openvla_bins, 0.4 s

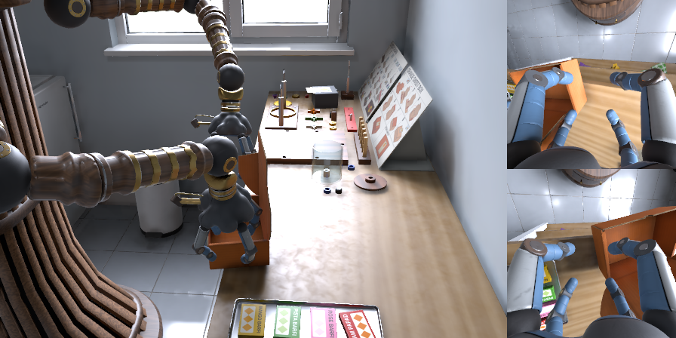R -55 177 1168, 6 72 69, 77 -47 42, 91, tips 0 -55 178, 55 0 178, 0 56 179, -55 0 178. L -73 6 1487, -2 99 12, -62 -10 78, 99, tips 0 59 179, 59 0 179, 0 -59 179, -59 0 179. Base. Camera 799, -3 -89 -45

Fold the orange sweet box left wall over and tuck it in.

161 135 101 183 129 122 117 128 126 129 130 128 129 128 127 129 126 128 129 125 163 66 171 130 123 134 128 129 128 129 128 128 129 126 127 128 128 128 128 128 128
